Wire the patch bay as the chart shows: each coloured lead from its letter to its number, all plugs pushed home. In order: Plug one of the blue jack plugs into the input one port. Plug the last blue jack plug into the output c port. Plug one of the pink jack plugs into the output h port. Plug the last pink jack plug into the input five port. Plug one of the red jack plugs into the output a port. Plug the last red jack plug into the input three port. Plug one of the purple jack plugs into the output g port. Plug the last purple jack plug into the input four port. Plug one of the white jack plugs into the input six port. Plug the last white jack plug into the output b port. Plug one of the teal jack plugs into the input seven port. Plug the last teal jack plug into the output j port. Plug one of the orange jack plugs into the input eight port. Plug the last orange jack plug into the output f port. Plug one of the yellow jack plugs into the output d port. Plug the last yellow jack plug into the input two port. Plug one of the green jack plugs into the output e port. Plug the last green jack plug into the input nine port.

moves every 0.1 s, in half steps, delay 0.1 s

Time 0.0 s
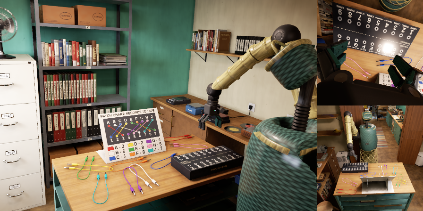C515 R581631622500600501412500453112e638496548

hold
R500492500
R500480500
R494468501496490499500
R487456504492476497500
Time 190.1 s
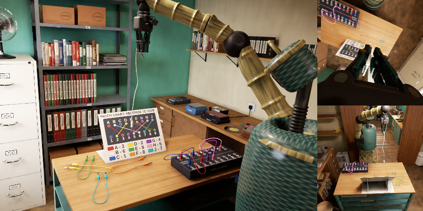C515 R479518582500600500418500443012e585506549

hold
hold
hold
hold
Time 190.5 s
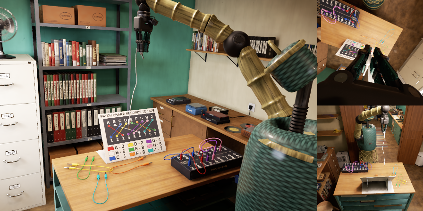C515 R479518582500600500418500443012e585506549

hold
hold
hold
hold
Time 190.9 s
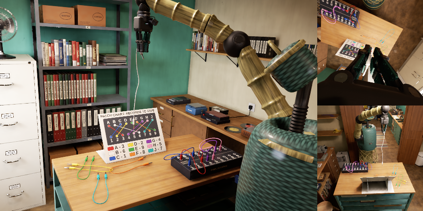C515 R479518582500600500418500443012e585506549

hold
hold
hold
hold
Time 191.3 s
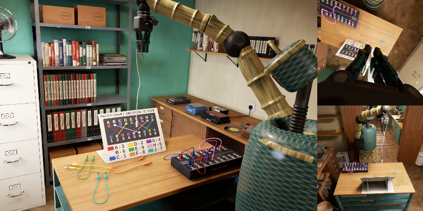C515 R479518582500600500418500443012e585506549

hold
hold
hold
hold
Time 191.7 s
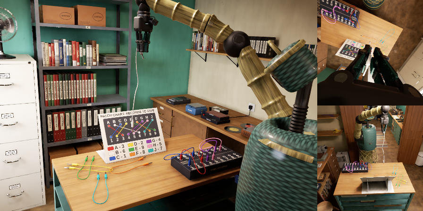C515 R479518582500600500418500443012e585506549

hold
hold
hold
hold
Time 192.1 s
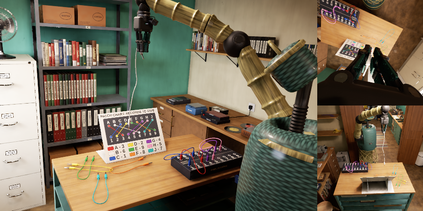C515 R479518582500600500418500443012e585506549

hold
hold
hold
hold
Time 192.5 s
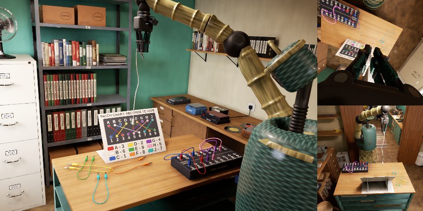C515 R479518582500600500418500443012e585506549

hold
hold
hold
hold
